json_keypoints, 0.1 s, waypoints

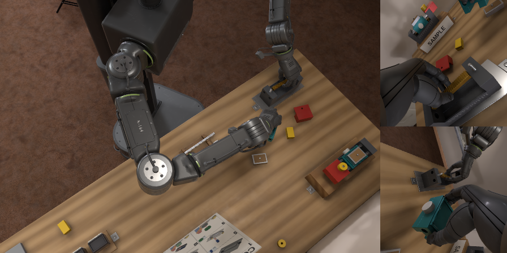R 511 -102 922, 33 8 -94, -4 100 7, 64, tips 12 2 104, 20 78 105, 5 79 105, -9 35 47, -18 35 43. L 504 113 878, 3 5 -100, -87 50 0, 7, tips 13 -28 105, 20 -48 105, 6 -49 106, -8 -36 47, -18 -35 43. Base. Camera 453 -602 1955, -16 35 -92, 91 42 0
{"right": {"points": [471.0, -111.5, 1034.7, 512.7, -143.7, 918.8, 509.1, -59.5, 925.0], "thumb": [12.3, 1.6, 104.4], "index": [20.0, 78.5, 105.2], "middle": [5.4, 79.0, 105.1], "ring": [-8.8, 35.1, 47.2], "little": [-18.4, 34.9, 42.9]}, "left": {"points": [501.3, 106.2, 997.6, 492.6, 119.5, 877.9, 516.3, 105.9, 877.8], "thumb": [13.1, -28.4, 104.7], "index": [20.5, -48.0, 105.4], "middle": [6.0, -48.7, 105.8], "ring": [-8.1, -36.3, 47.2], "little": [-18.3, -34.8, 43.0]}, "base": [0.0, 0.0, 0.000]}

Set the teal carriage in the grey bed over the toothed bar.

{"right": {"points": [471.1, -111.5, 1035.7, 512.5, -136.4, 920.4, 509.5, -66.8, 925.5], "thumb": [13.0, 26.7, 102.5], "index": [18.9, 65.0, 105.3], "middle": [5.1, 67.6, 104.1], "ring": [-8.5, 34.9, 47.4], "little": [-17.8, 34.0, 43.8]}, "left": {"points": [499.9, 106.6, 970.6, 495.9, 118.4, 850.8, 513.2, 108.5, 850.9], "thumb": [14.9, -42.7, 100.2], "index": [18.7, -40.0, 102.4], "middle": [5.2, -42.4, 102.1], "ring": [-8.2, -36.5, 47.2], "little": [-18.0, -34.8, 42.9]}, "base": [-0.1, -0.1, 0.000]}
